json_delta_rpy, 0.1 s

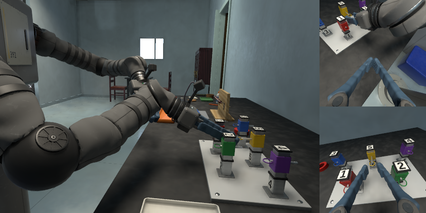R 695 -233 904, 83 -32 -46, -36 -93 0, 29. L 512 -44 924, 18 -69 -70, -97 -25 0, 0. Camera 359 -707 1103, 25 95 -20, 97 -25 2

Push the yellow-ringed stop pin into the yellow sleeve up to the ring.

{"right": {"position": {"x": -0.8, "y": -0.2, "z": -0.9}}, "left": {"grip": 0.01}}
